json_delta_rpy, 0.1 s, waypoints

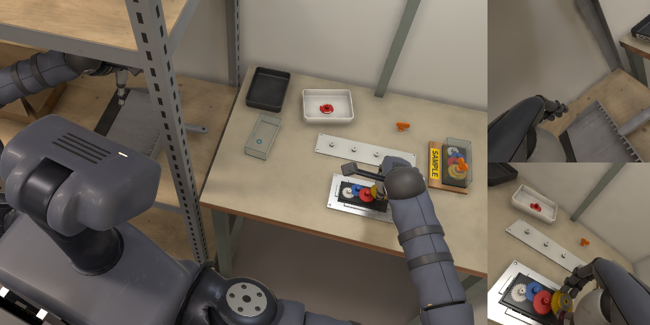R 510 -360 63, 0 0 -100, 100 10 0, 21, tips 15 30 124, 24 65 125, 6 66 125, -10 42 56, -22 41 51. L 498 300 100, 0 0 -100, -98 -18 0, 96, tips 15 12 123, 21 -106 124, 4 -106 125, -13 -107 122, -28 -104 102. Camera -77 -306 982, 47 24 -85, 44 -90 0

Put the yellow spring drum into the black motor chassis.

{"right": {"position": {"x": 0.3, "y": -0.3, "z": -4.5}, "rotation": {"roll": 0.1, "pitch": 0.0, "yaw": -0.5}, "grip": 0.06, "thumb": {"thumb_x": 1.2, "thumb_y": 10.4, "thumb_z": -2.7}, "index": {"index_x": -1.0, "index_y": -6.4, "index_z": -1.8}, "middle": {"middle_x": 0.0, "middle_y": -3.2, "middle_z": -1.0}, "ring": {"ring_x": 0.4, "ring_y": -1.2, "ring_z": 1.0}, "little": {"little_x": 0.4, "little_y": 0.0, "little_z": -0.1}}, "left": {"position": {"x": 0.3, "y": -0.5, "z": 0.0}}}
